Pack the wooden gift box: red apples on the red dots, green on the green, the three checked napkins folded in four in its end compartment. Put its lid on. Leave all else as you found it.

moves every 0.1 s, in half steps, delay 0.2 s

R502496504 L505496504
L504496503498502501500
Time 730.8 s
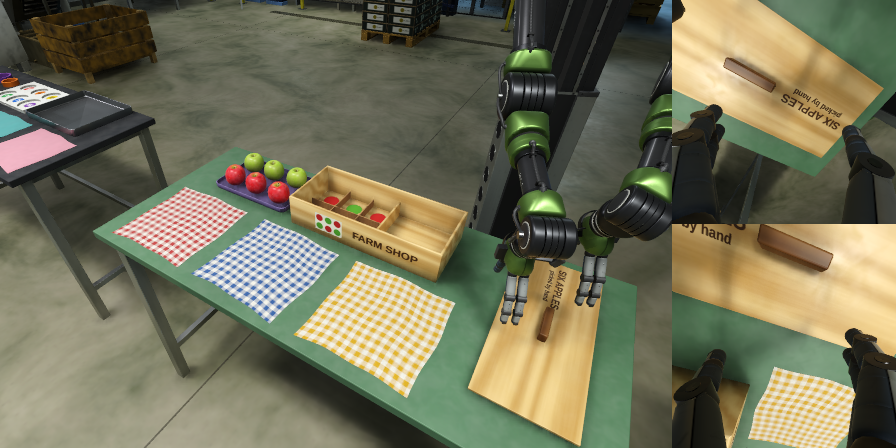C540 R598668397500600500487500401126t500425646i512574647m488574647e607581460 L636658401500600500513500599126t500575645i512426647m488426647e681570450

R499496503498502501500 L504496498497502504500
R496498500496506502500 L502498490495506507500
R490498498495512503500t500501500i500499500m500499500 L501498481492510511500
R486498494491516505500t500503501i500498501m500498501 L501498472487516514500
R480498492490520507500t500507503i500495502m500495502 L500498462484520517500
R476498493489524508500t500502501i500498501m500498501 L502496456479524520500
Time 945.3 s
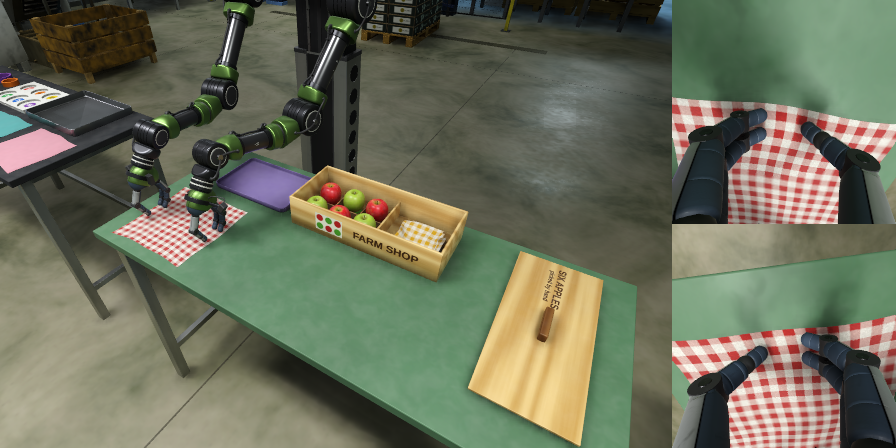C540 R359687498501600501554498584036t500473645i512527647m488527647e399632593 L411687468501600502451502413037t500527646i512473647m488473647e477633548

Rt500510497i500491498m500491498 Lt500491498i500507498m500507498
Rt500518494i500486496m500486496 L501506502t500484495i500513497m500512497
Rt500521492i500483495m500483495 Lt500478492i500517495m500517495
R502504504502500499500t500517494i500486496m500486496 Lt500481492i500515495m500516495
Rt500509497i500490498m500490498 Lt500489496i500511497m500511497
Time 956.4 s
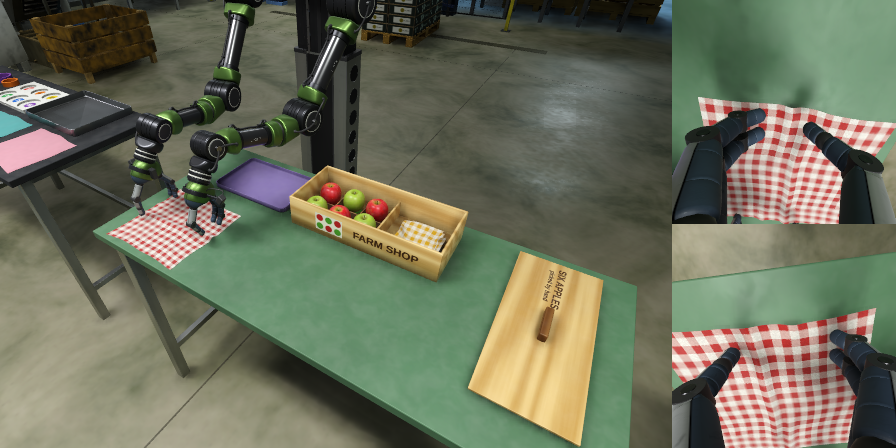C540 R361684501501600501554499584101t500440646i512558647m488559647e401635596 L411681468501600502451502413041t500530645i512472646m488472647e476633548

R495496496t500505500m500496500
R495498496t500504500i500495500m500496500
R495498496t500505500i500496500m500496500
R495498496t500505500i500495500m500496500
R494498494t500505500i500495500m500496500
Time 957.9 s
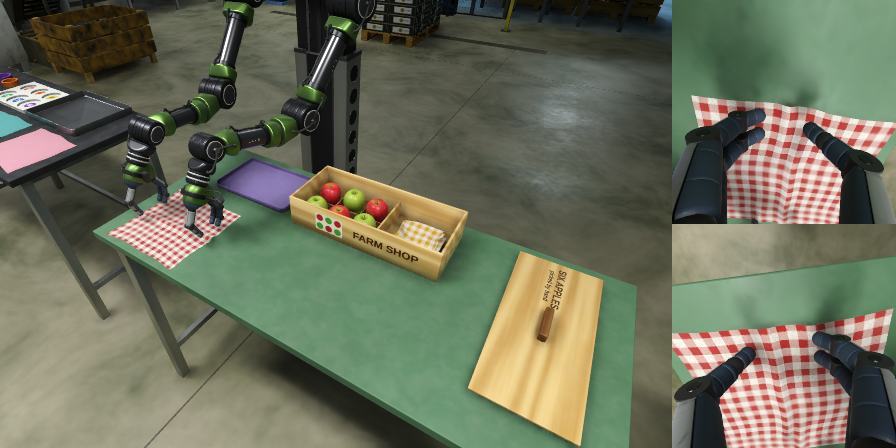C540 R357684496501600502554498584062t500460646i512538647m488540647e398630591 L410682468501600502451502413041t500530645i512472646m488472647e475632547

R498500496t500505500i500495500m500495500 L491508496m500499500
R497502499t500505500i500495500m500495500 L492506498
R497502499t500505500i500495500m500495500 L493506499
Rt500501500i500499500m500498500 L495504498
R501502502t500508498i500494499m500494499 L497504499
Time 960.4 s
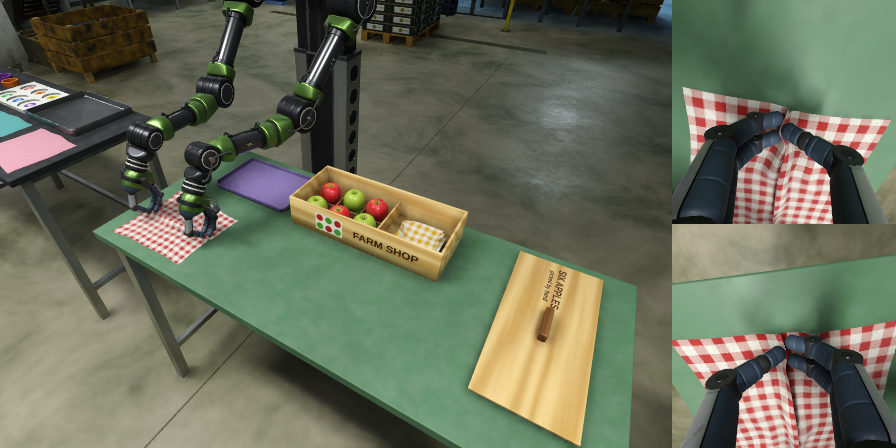C540 R356688495502600502554497584001t500492642i512510644m488511644e397629589 L407688466501600502451503413000t500506640i512491643m488490643e473629544

Rt500497502i500502501m500501501
Rt500496502 Lt500503502i500498501m500499501
Ri500502501m500502501 Lm500499501
hold
Lt500502501
hold
Rt500496502i500502501 Lt500503501i500499501m500499500
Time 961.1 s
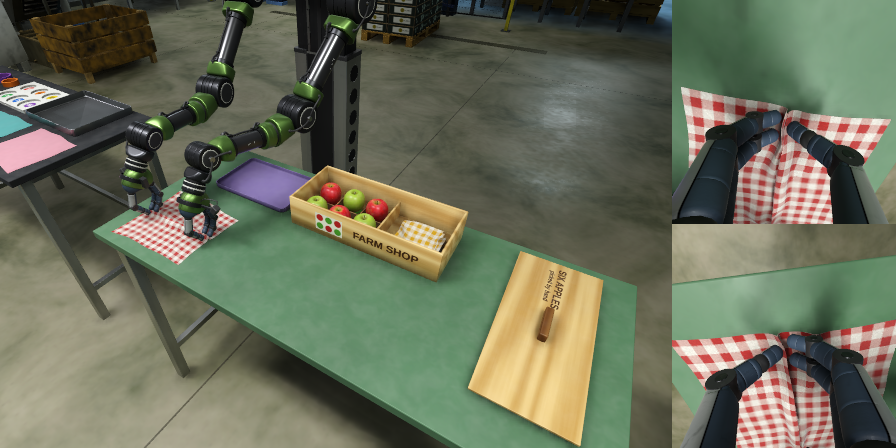C540 R356687495502600503554497584005t500490644i512512646m488513646e397628589 L407687466501600502451503413007t500512644i512488646m488487646e473629544

L501502502502500499500i500498501
R501504502t500495502m500501501
R501504502502500499500t500498502i500500501m500500501 Lt500501501i500501500
R501506502t500502501i500496500m500496500 L501504502502500499500t500498501i500504500m500504500
R501506502504500498500m500495500 L501504502504500498500
Rt500503501i500495500m500495500 Lt500497501i500504501
Rt500503501i500496500m500495500 Lt500497501i500504501m500504501
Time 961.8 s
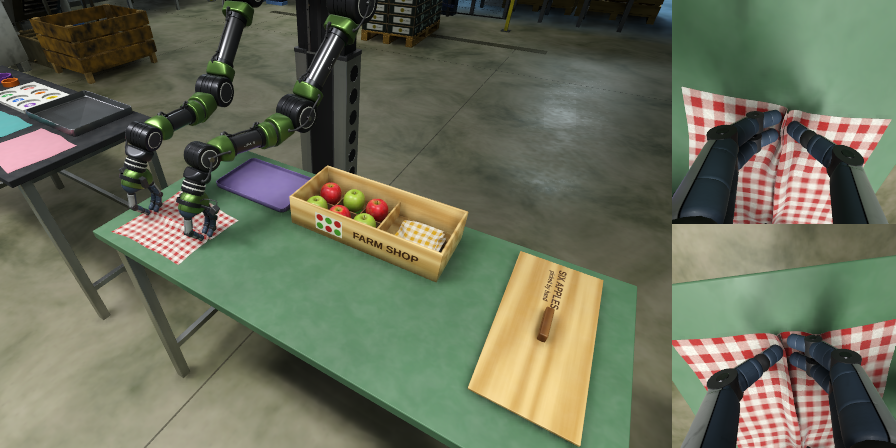C540 R356687495502600503554496584003t500491645i512511646m488512647e397628588 L407687466502600503451504413006t500511645i512489646m488488646e472628544

Rt500503501i500496500m500495500 Lt500497501i500505500m500504501
Rt500499501i500495500m500494500 Lt500496500i500506499m500505500
Ri500494499m500493499 Lt500499500i500507500m500506500
Rt500499500i500493499m500492499 Li500507499m500507499
Ri500493499 Li500502499m500508499
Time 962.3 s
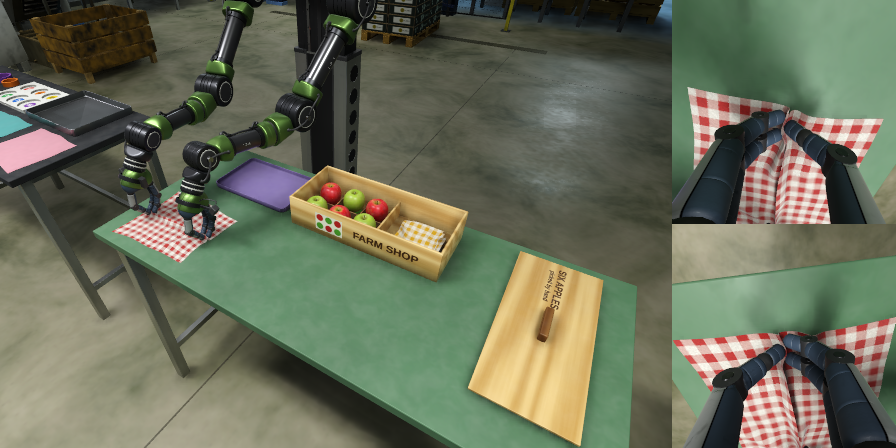C540 R356687495503600504554496584000t500493646i512508648m488508648e396627588 L407687466502600504451504413000t500509646i512493648m488492648e472628543

Rt500508497i500494497m500493497 Lt500490496i500508496m500507496
R501510502t500518491i500487493m500486492 Lt500481491i500515493m500514493
Rt500525486i500481489m500480489 Lt500474485i500522488m500520488
Rt500525485i500480489m500479488 Lt500474485
Rm500480489
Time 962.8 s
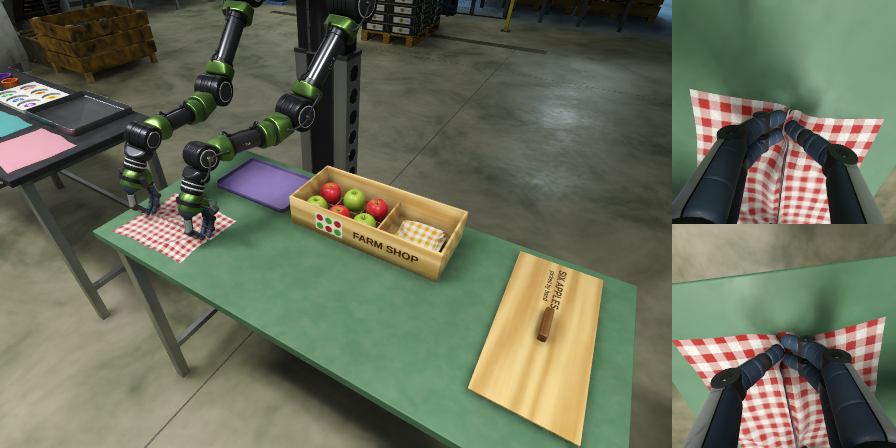C540 R356687495503600504554495584000t500492645i512506647m488505647e396627588 L407687466502600504451505413000t500509646i512494648m488494648e472628543

Rt500524486
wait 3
R500504504 L503504501
R500502504 L503502501
R500498504 L503496501
R502492504 L504492503
R502486504 L504486503
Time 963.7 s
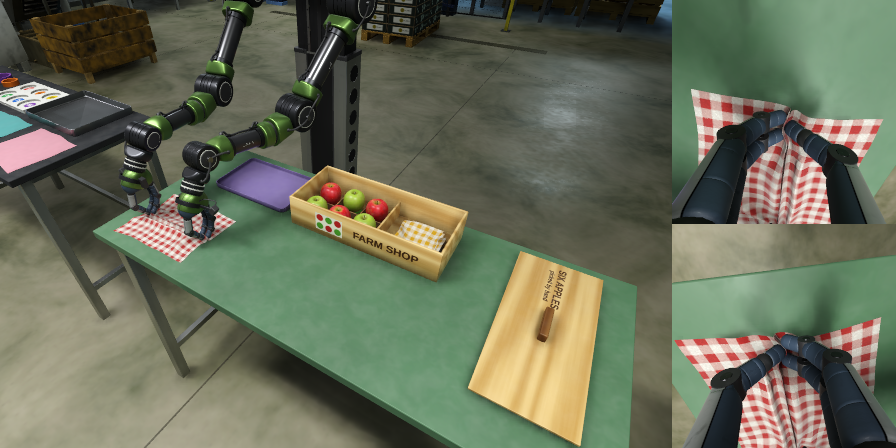C540 R356687495503600504554495584000t500493645i512505647m488504647e396627588 L407687466502600504451505413000t500509646i512494647m488494647e472628543

R502480504 L503480501
R500476504 L501476502
R499476503 L501474502
R499478503 L501476502
R501478502 L503478501
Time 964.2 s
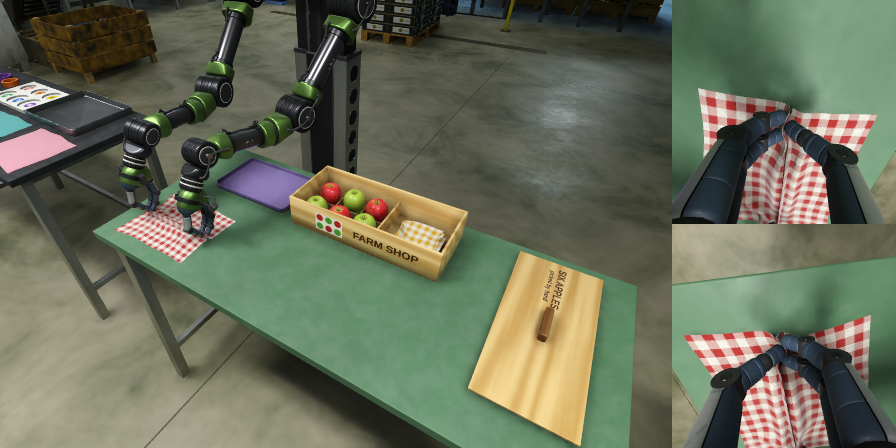C540 R356684495503600504554495584000t500493645i512505647m488504647e397627588 L407684466503600504451505413000t500509646i512494647m488494647e472628543

hold
R501492502
hold
hold
L501498502
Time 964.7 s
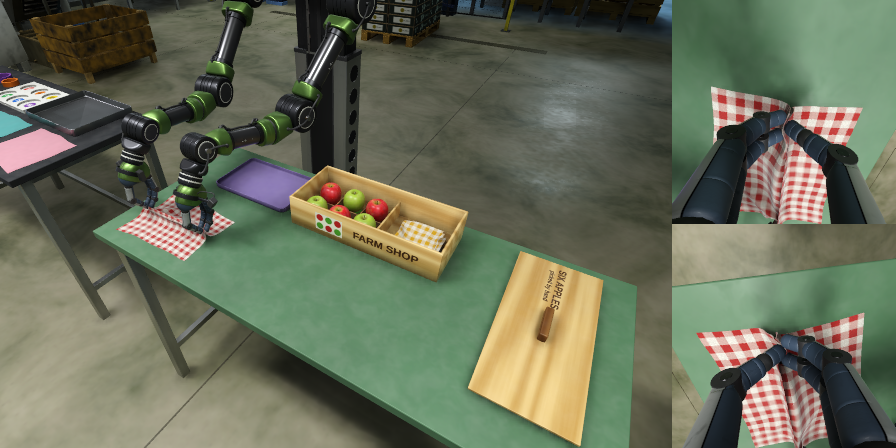C540 R356681495503600504554495584000t500493645i512505647m488504647e397627588 L407681466503600504451505413000t500509646i512494647m488494647e472628543

L501496502
R501492502 L501490502
R501484502 L503482501
R501470502498500501500 L502470499498500501500
R501458502 L502460499
R499450503 L499450498
R499446503498500501500 L499448498498500501500
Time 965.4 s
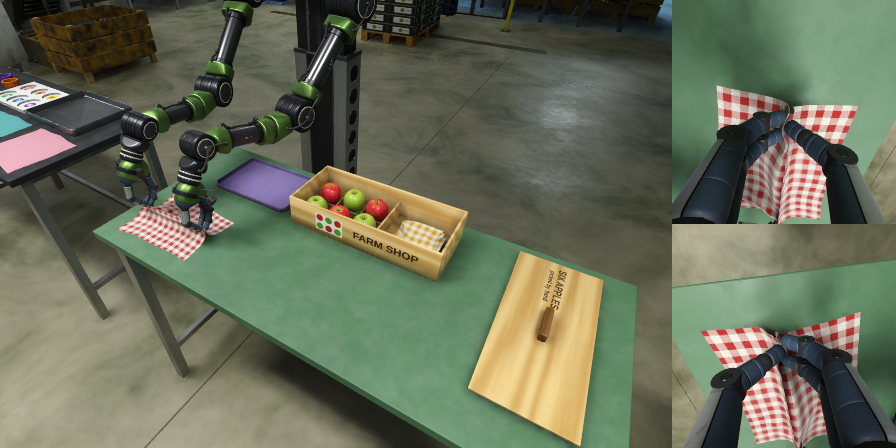C540 R356678495503600504554495584000t500493645i512505647m488504647e397627588 L407678466502600504451505413000t500509646i512494647m488494647e472628543

R498446501 L499446498
R500448500 L499448498
R500446500 L499446498498500501500
R500446500498500501500 L499446498
R498446496 L497446495
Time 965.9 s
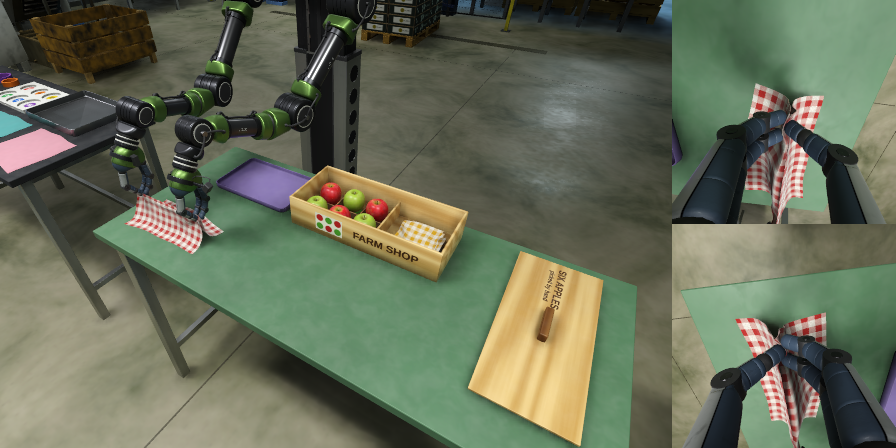C540 R356668495502600503554497584000t500493645i512505647m488504647e396626587 L406667465502600503451503413000t500509646i512494647m488494647e471626542

R494448494 L494446489498500501500
R490450485499500503500 L491450482
R486456478 L486456473
R480464467 L480466467
R476474463 L477474460
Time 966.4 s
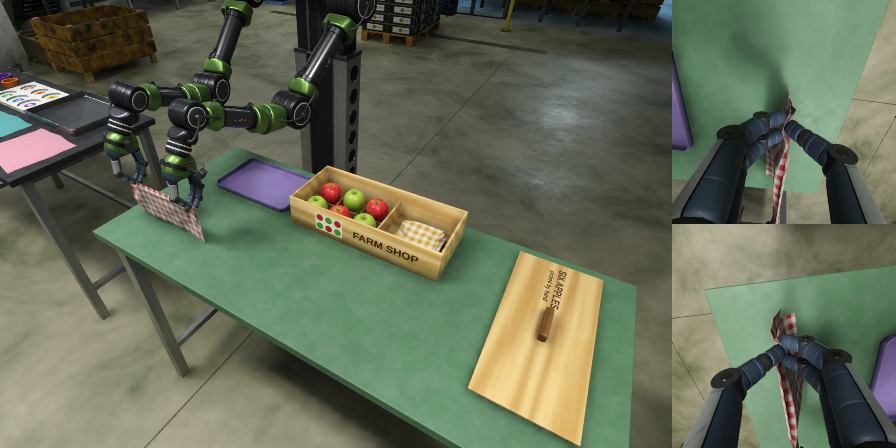C540 R355656493501600502554498584000t500493645i512505647m488504647e395623584 L405656463501600502451502413000t500509646i512494647m488494647e469623540

R473482458 L475484457
R472490456 L474488455
R474494455 L474494455498500501500
R476496459 L475496457
R480496467 L480496467
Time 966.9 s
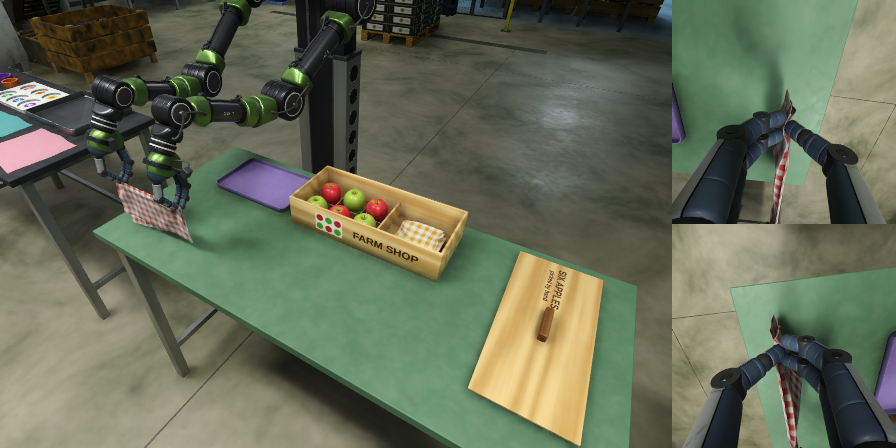C540 R349651484501600502554498584000t500493645i512505647m488504647e391613577 L399651454501600502451503413000t500509646i512494647m488494647e463612532

R486496478 L488496477
hold
hold
hold
hold
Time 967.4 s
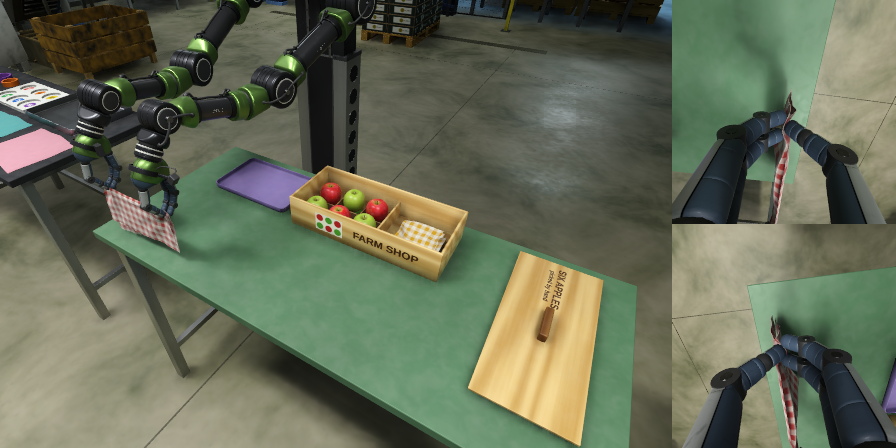C540 R345651477501600502554498584000t500493645i512505647m488504647e388602571 L395651447501600502451502413000t500509646i512494647m488494647e460600527

hold
hold
hold
hold
hold
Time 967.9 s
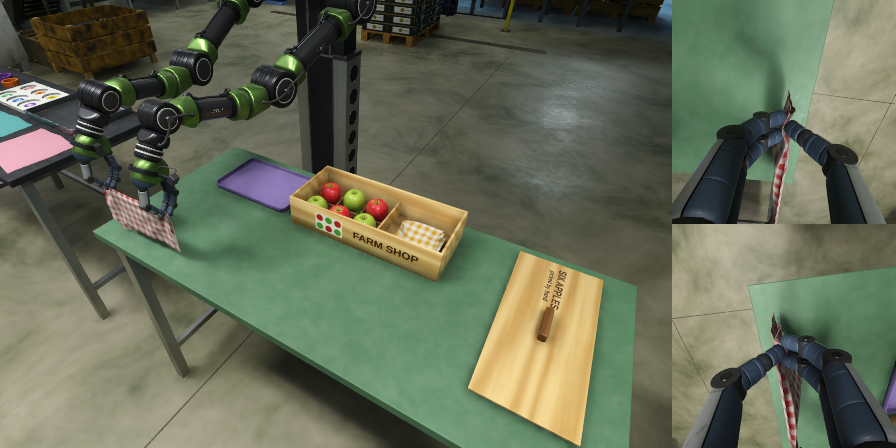C540 R345651477501600502554498584000t500493645i512505647m488504647e388602571 L395651447501600501451502413000t500509646i512494647m488494647e460601527

hold
hold
hold
hold
hold
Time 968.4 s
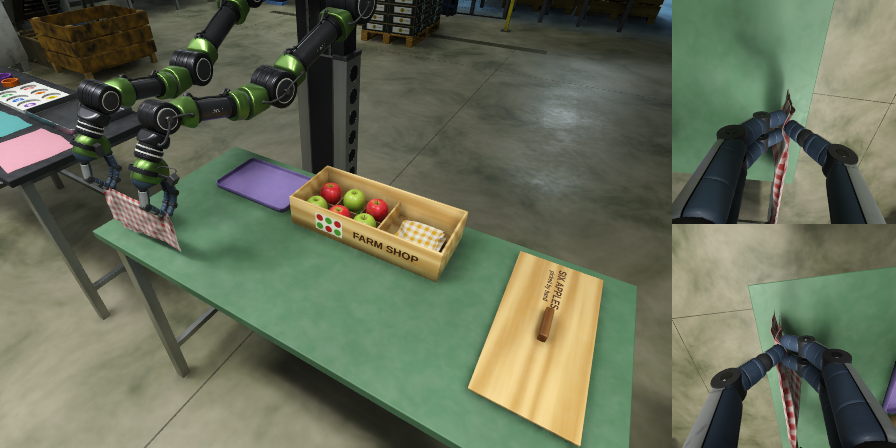C540 R345651477501600502554498584000t500493645i512505647m488504647e388602571 L395651447501600501451502413000t500509646i512494647m488494647e460601527

hold
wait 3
R505502509 L504502507
R507508514 L509508513
R513518525 L516518526
R520526534 L522526533
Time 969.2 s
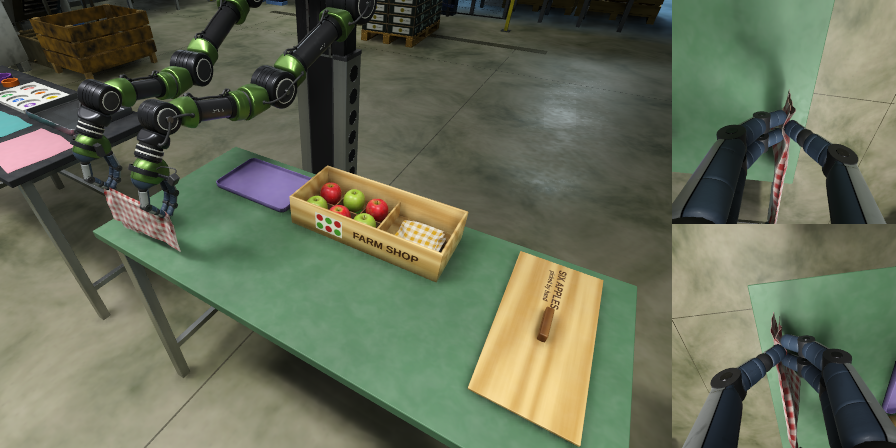C540 R345651477501600502554498584000t500493645i512505647m488504647e388602571 L395651447501600502451502413000t500509646i512494647m488494647e460601527

R524532541 L525532539
R525534543 L526534541
R524536541 L526534541
R524536541 L526536541
R523536540 L525536539
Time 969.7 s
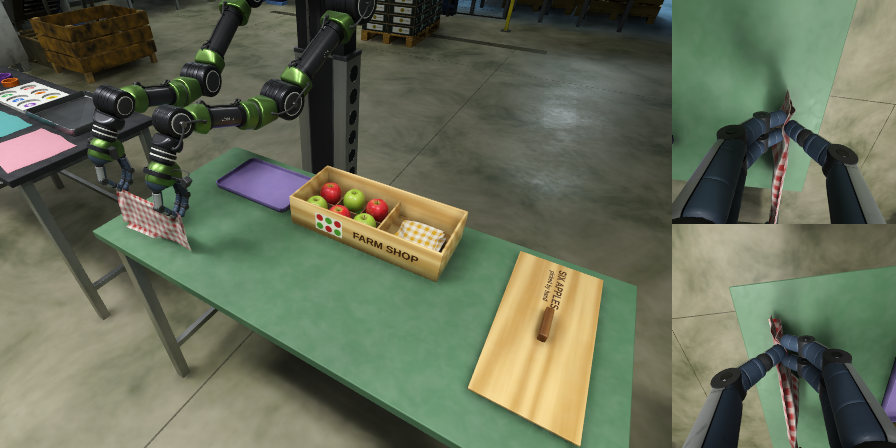C540 R350657484501600501554498584000t500493645i512505647m488504647e391613577 L399658454501600501451501413000t500509646i512494647m488494647e464612533

R523536540 L525536539
R522536538 L522536538
R522536538 L522536538
R521534536 L524536537
R521536536 L524536537
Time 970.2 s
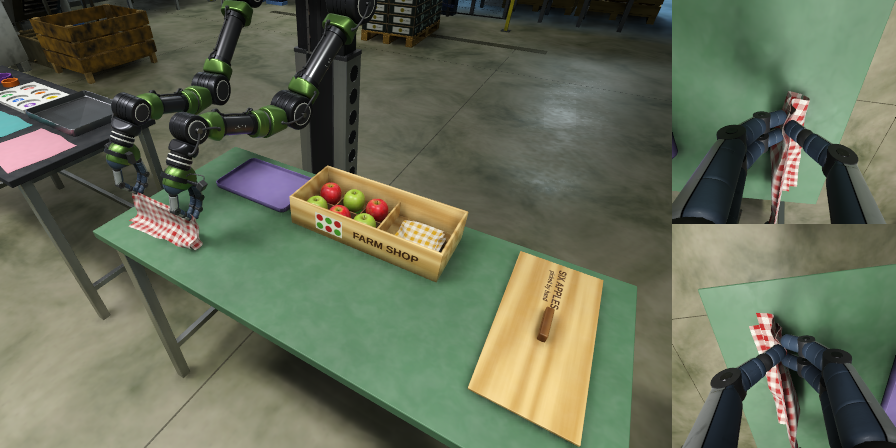C540 R354665492501600501554498584000t500493645i512505647m488504647e395624585 L404665461501600501451501413000t500509646i512494647m488494647e469623540

R521536536 L523534535
R521536539 L523534535
R521534539 L523534535
R522534538 L524536537
R522536538 L524536537
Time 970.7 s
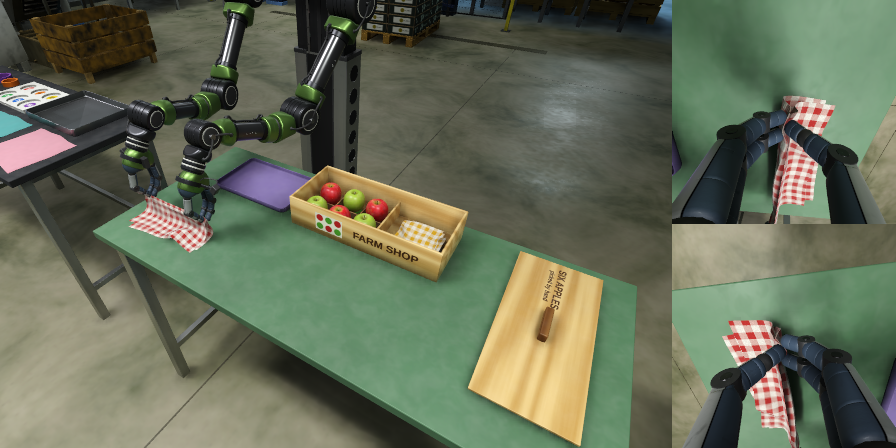C540 R359674500501600502554498584000t500493645i512505647m488504647e399632593 L409674470501600501451502413000t500509646i512494647m488494647e474632547

R522534538 L524536537
R522532538 L522532538
R522528538 L522528538
R523522540 L525522539
R523516540 L525516539
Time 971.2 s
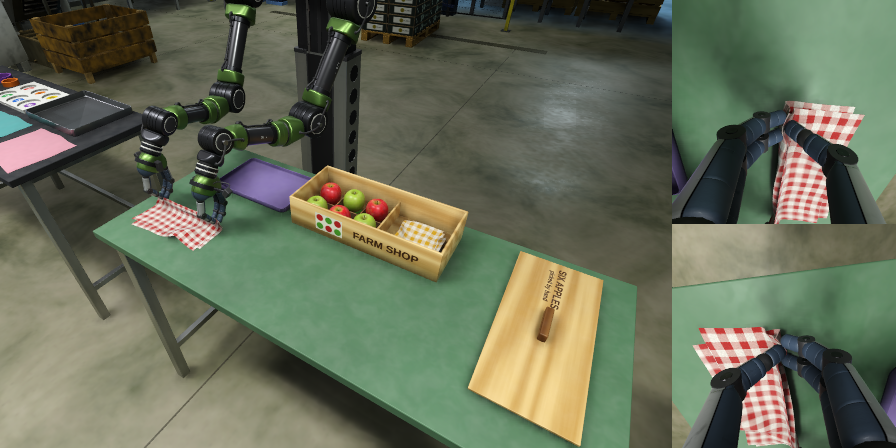C540 R364681507501600501554498584000t500493645i512505647m488504647e403639602 L413681477501600501451501413000t500509646i512494647m488494647e480638554

R523510540 L525510539
R522508538 L525508539
R520506533 L521506532
R516504526 L516502526
R508500516 L510500515
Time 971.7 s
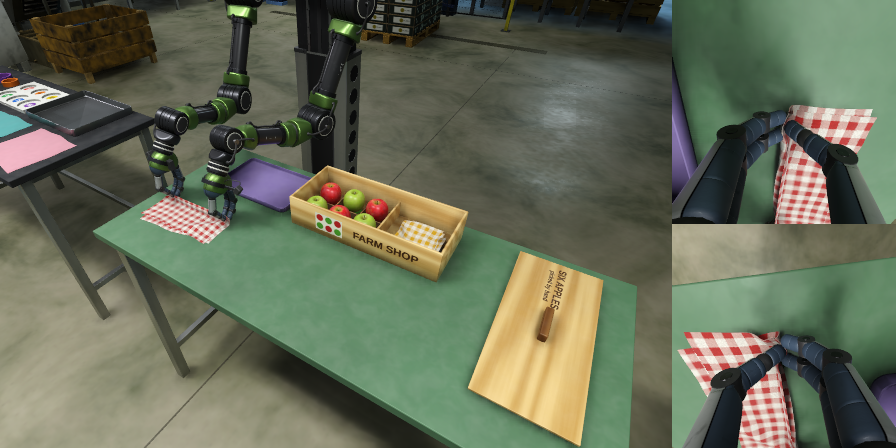C540 R369685516501600501554498584000t500493645i512505647m488504647e407644610 L419685486501600501451501413000t500509646i512494647m488494647e486643561

hold
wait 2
Rt500523487i500481490 Li500521489
R502500504t500515492i500488494m500489494 Lt500483491i500513493m500513493
Rt500499498i500503498m500504498 Lt500499497i500498497m500498497
Rt500487501i500513500m500512500 Lt500511499i500487499m500488499
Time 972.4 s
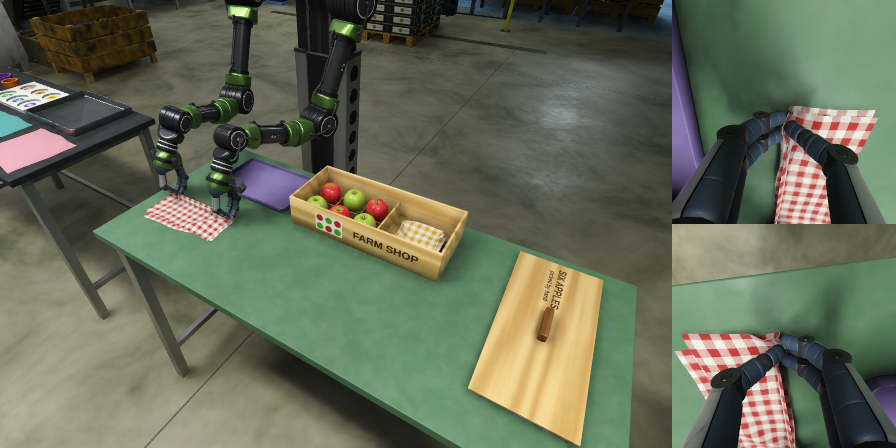C540 R371685519501600502554498584000t500493645i512505647m488504647e408645613 L420685488501600501451502413000t500509646i512494647m488494647e488645564

R501498502t500485501i500515500m500517500 Lt500513501i500485500m500486500
Rt500487502i500513501m500514501 Lt500512501
Rt500495501i500506501m500507501 Lt500505501i500495501m500495501
Rt500499500i500501500 L502498504t500501500i500499500m500499500
hold
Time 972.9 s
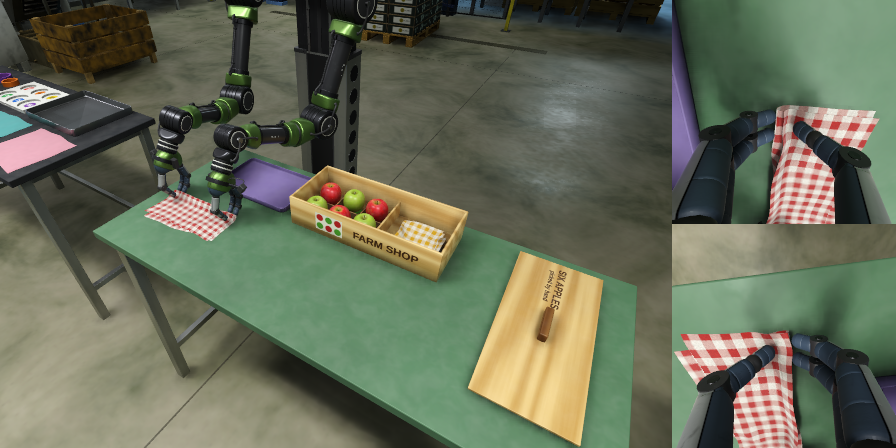C540 R371686519501600502554498584021t500480645i512519646m488518646e408645613 L421685488501600501451502413022t500520645i512481646m488481647e488645564

R502498504
R503498505 L503500505
R505498509 L505500509
R506498511 L506498511
R508498511 L507498512
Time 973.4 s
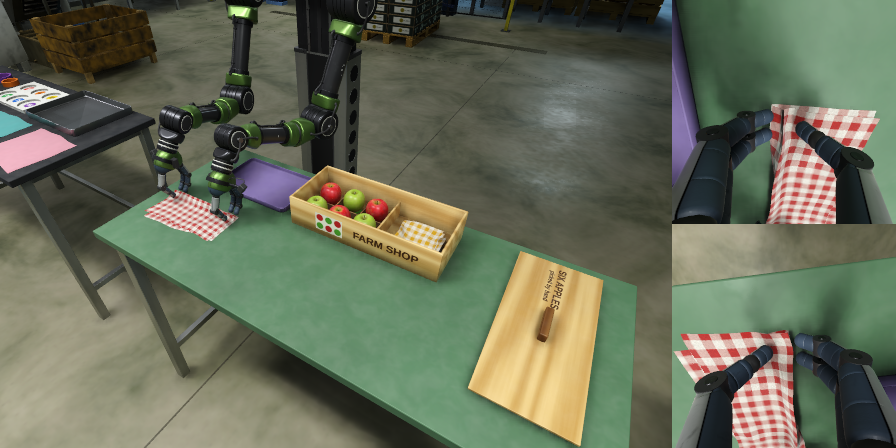C540 R371686519501600502554498584024t500479645i512520646m488520647e408645613 L421685489501600501451502413025t500521645i512480646m488480647e488645564

R509498513 L507498512
R509498513 L509498513
R508498516 L510496515
R508494516 L510494515
R509492513 L507490514
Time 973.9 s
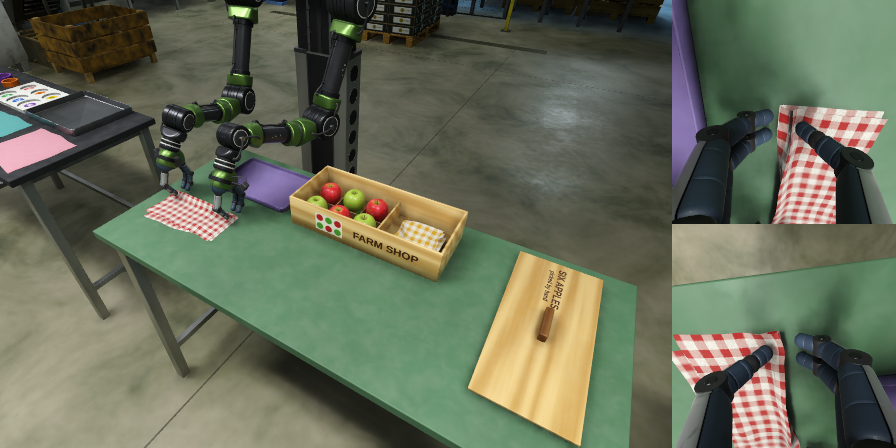C540 R372685521501600502554498584024t500479645i512520646m488520647e409646616 L422685491501600501451502413025t500521645i512480646m488480647e490646566

R508486511 L507486512
R507480510 L506480511
R504474507 L504474507
R502468504 L503470505
R500470500 L500470500
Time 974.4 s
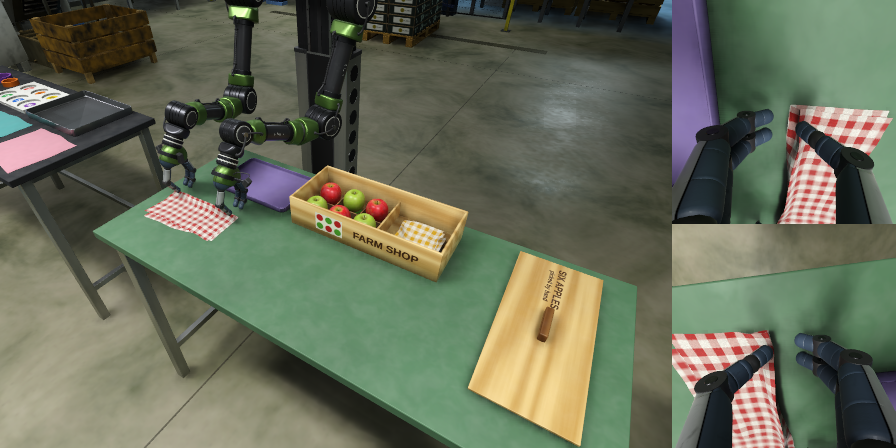C540 R374683524501600502554498584024t500479645i512520646m488520647e410647618 L424683493501600501451501413025t500521645i512480646m488480647e491647568

R499474498 L499474498
R499482498 L499482498
hold
R501496502
hold
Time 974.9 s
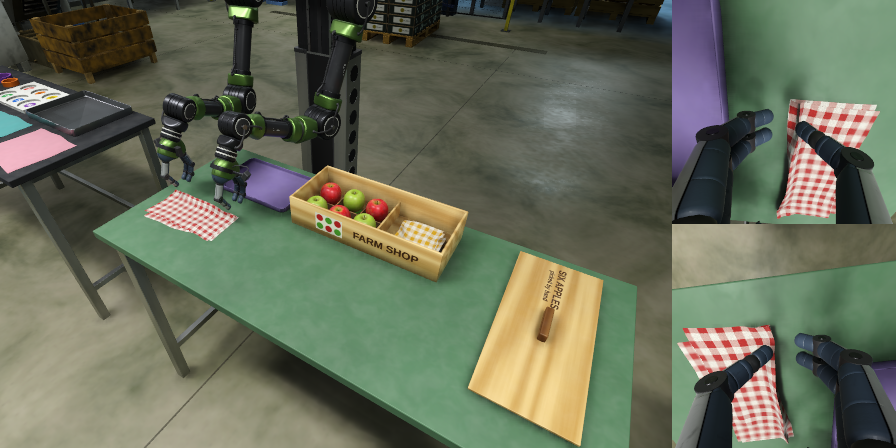C540 R374678524501600502554498584024t500479645i512520646m488520647e410647616 L424678494501600501451502413025t500521645i512480646m488480647e490646567

hold
R502498499500502500500t500497500i500503500m500503500 L503494496t500501500i500499500m500499500
R503498496500504500500t500495500i500504500m500504500 L505488493500498500500t500504500i500496500m500496500
R504496491500508500500t500494500i500506500m500506500 L509478484498496501500
R504494486498512501500t500496500i500504500m500503500 L513468477498496501500t500503500i500496500m500496500
R506492481498516501500t500494500i500506500m500506500 L516462471498494501500t500504500i500495500m500495500
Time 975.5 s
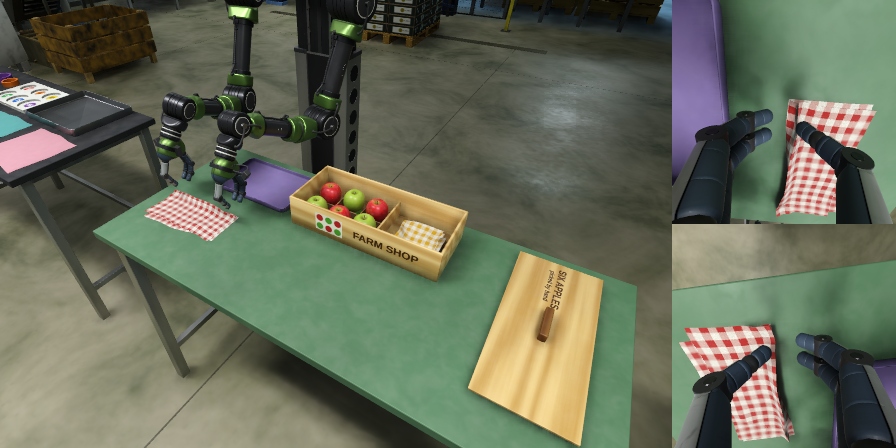C540 R374677524501600502555498583028t500477645i512522646m488522647e410647616 L424677493501600501451502413027t500523645i512479647m488479647e490646566

R509490475500520500500t500496500i500504500m500504500 L518460466498494501500t500504500
R511488469500526500500t500494500i500507500m500507500 L519462463498492501500t500504500i500496500m500496500
R511488465500530500500t500497500i500504500m500504500 L521466462500492500500t500504500i500496500m500497500
R513488464500532500500t500494500i500507500m500507500 L523472458500492500500
R512486462498532501500t500496500i500504500m500504500 L525474457500492500500
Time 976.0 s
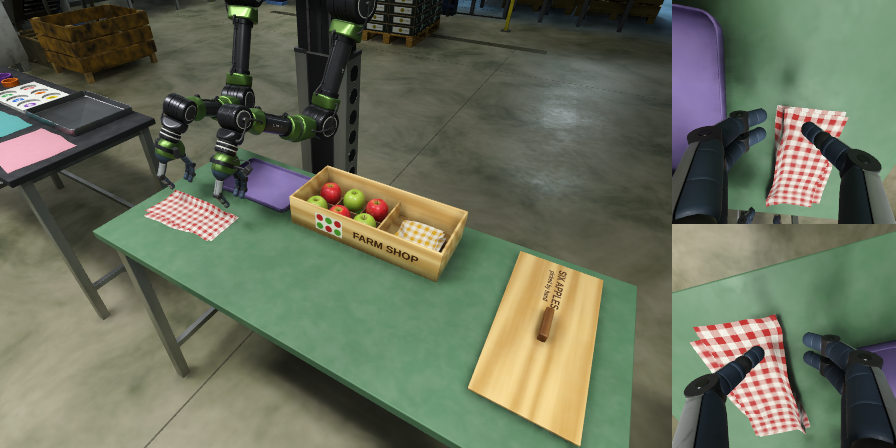C540 R375676520501600501564498577042t500470645i512529647m488529647e410645611 L426670487500600500454500411038t500528646i512473647m488473647e489644562

R513488464498534501500t500493500i500507500m500507500 L528480458499490498500m500499500
R514492466500534500500t500496500i500503500m500503500 L524482460497490499500
R515496469500534500500t500493500i500507500m500507500 L520486469498492501500
R515498472500534500500t500496500i500504500m500504500 L514490479
R515502476500536500500t500493500i500508500m500508500 L508494489500498500500
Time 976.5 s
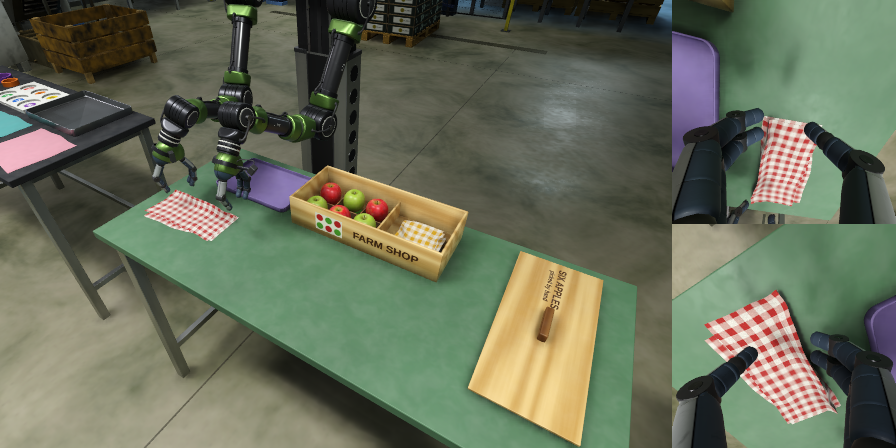C540 R377674511501600501581499559058t500462645i512537647m488537647e410640602 L431665477500600500460500408044t500531646i512470647m488470647e488642556

R516502478498536501500t500497500i500504500m500504499
R514504479500536500500t500493500i500507500m500507499
R515506481500534500500t500496500i500504500m500504500
R514504479500534500500t500493500i500507500m500507500
R515506481500534500500t500497500i500504500m500504500
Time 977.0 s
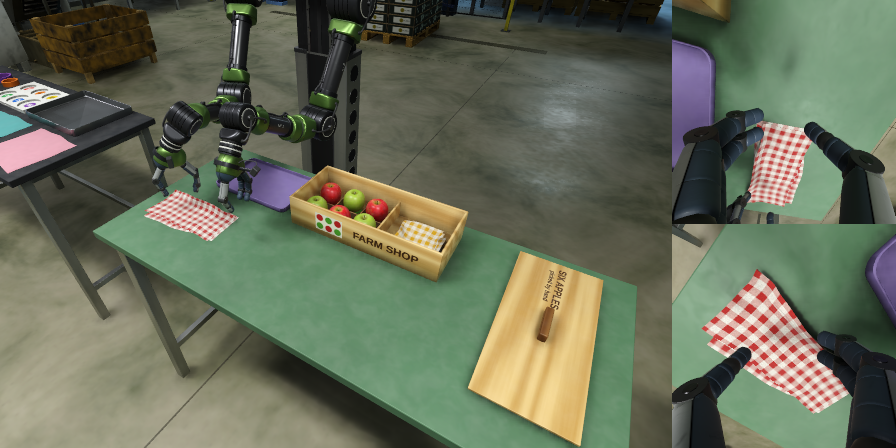C540 R381675504501600500595499533074t500454646i512545647m488545646e411635594 L434663473500600500463500407045t500531646i512470647m488470647e488641554

R514504479500534500500t500493500i500507500m500507500
R514504479500534500500t500496500i500504500m500504500
R515504481500536500500t500492500i500507500m500507500
R515504481500536500500t500496500i500504500m500504500
R515504481500534500500t500493500i500507500m500507500
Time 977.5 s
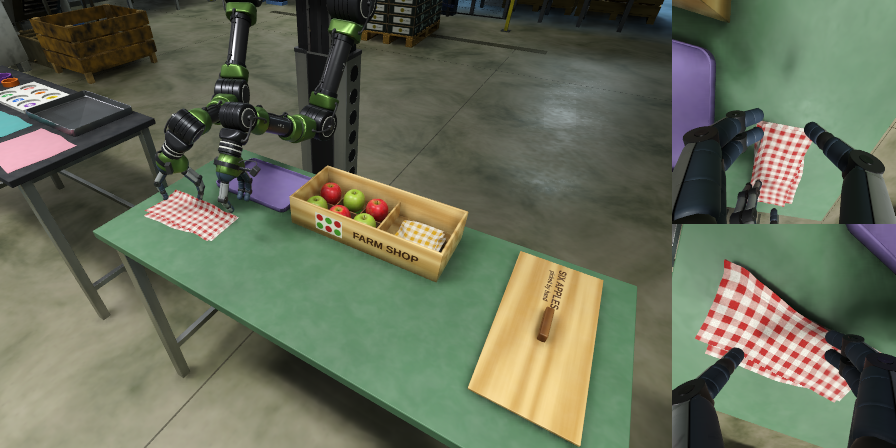C540 R384676499502600500600498507091t500445646i512554647m488554647e412629586 L434663473500600500463500407045t500531646i512470647m488470647e488641554

R513504482500534500500t500496500
R513504482500532500500t500493500i500507500m500507500
R511504483500528500500
R510506485500524500500t500494500i500506500m500506500
R509510491500520500500
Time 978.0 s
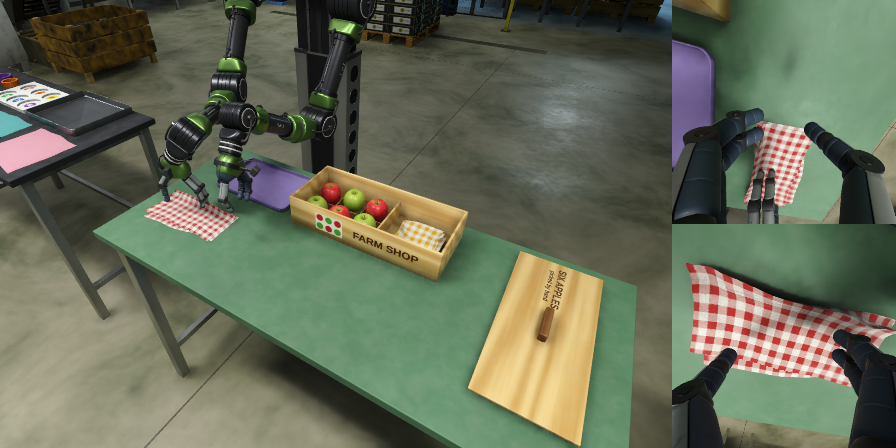C540 R387678495501600500598499480108t500437646i512562647m488562647e413621578 L434663473500600500463500407045t500531646i512470647m488470647e488641554

R504516495
R502520499498508501500
R501522502
R502524504
R500522504
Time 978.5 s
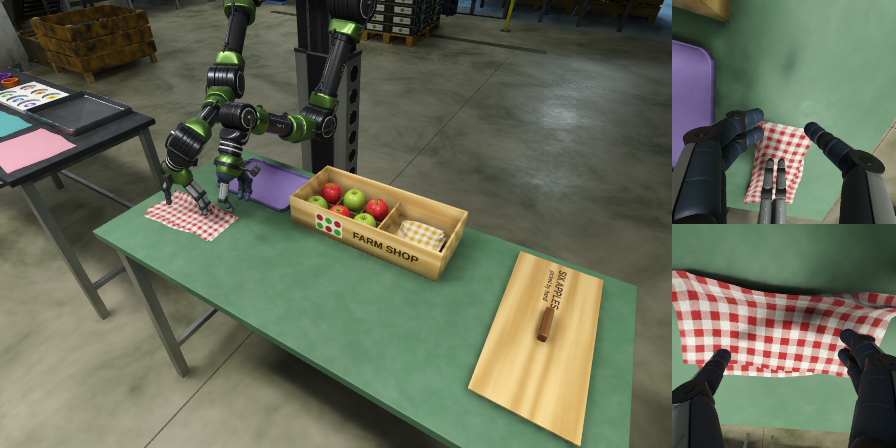C540 R388681492501600500594499467120t500431646i512568647m488568647e413614572 L434663473500600500463500407045t500531646i512470647m488470647e488641554

R500520504
R499516503
R499512503
R499508503
R500508504
